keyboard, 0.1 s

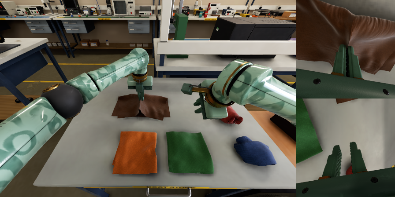R 188 315 287, 0 88 47, 0 -47 88, 18. L -36 401 433, 0 100 1, 100 0 -4, 2. Base. Head 0 43. Camera 1268, 0 68 73, 100 0 0

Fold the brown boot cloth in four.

L> f5 x2
